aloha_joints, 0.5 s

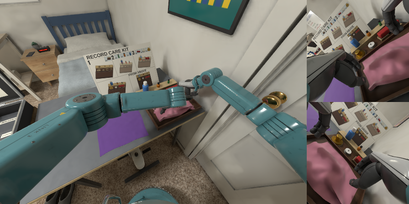R joints 63 31 -54 75 58 -58 -3, 628 -172 80, 2 0 -100, 81 58 2, 30, tips 15 24 125, 21 69 126, 4 69 125. L joints 77 -5 -89 74 34 -103 111, 523 -30 79, 1 1 -100, -82 -58 -1, 30, tips 15 -25 125, 21 -69 125, 4 -70 125. Torso joints 287. Base. Head 0 49. Camera 155 0 559, 66 0 -75, 0 -100 0
[1.341, -0.080, -1.547, 1.298, 0.590, -1.790, 1.941, 0.31, 0.015, -0.025, 0.125, 0.021, -0.069, 0.125, 0.004, -0.070, 0.125, 1.092, 0.539, -0.940, 1.310, 1.020, -1.011, -0.057, 0.31, 0.015, 0.024, 0.125, 0.021, 0.069, 0.126, 0.004, 0.069, 0.125, 0.287, 0.000, 0.000, 0.000, 0.001, 0.848]

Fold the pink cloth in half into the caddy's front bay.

[1.340, -0.083, -1.548, 1.291, 0.590, -1.787, 1.939, 0.31, 0.015, -0.025, 0.125, 0.021, -0.069, 0.125, 0.004, -0.070, 0.125, 1.092, 0.537, -0.939, 1.304, 1.023, -1.009, -0.062, 0.31, 0.015, 0.024, 0.125, 0.021, 0.069, 0.126, 0.004, 0.069, 0.125, 0.287, -0.009, 0.035, -0.124, 0.001, 0.848]
